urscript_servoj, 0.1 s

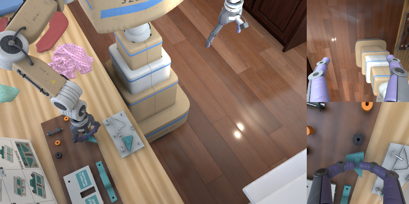R joints 95 54 -123 93 -59 0 30, 373 -418 758, 0 1 -100, -15 99 1, 5, tips 0 -12 129, 0 9 130. L joints 128 25 -115 115 -69 26 -93, 357 200 972, 0 0 -100, 0 -100 0, 126, tips 0 75 146, 0 -74 147. Torso joints 459. Base. Camera 885 -406 1778, -44 24 -86, 50 87 -1
servoj([1.6578, 0.9455, -2.1522, 1.6229, -1.0233, 0.0077, 0.5179]) # right
rq_move(246) # right
set_thumb([0.000, -0.012, 0.129]) # right
set_index([0.000, 0.009, 0.130]) # right
servoj([2.2342, 0.4376, -2.0104, 1.9991, -1.1961, 0.4518, -1.6202]) # left
rq_move(0) # left
set_thumb([0.000, 0.075, 0.146]) # left
set_index([0.000, -0.074, 0.147]) # left
set_torso([0.459])
set_base([0.000, 0.000, 0.0000])

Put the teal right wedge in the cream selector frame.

servoj([1.7027, 0.9294, -2.1704, 1.6684, -1.0403, 0.0164, 0.2669]) # right
rq_move(255) # right
set_thumb([0.000, -0.008, 0.127]) # right
set_index([0.000, 0.004, 0.127]) # right
set_base([0.000, 0.000, 0.0001])
